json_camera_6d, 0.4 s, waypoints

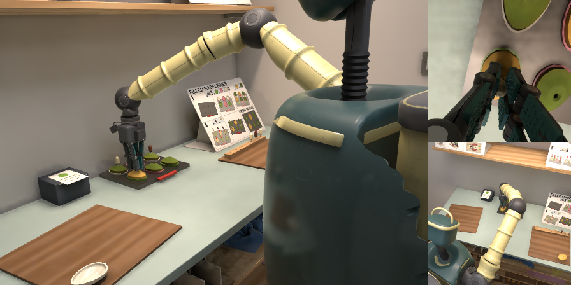R -275 75 1321, 5 95 29, 60 -26 75, 10. Base. Camera 514, -5 -96 -29
{"arm": {"position": [-0.275, 0.075, 1.321], "rotation": [-0.796, -0.138, 0.590, 0.603, -0.264, 0.752], "gripper": 0.010}, "base": [0.000, 0.000, 0.000]}

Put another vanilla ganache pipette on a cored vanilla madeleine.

{"arm": {"position": [-0.275, 0.075, 1.320], "rotation": [-0.796, -0.139, 0.589, 0.603, -0.264, 0.753], "gripper": 0.030}, "base": [0.000, 0.000, 0.000]}
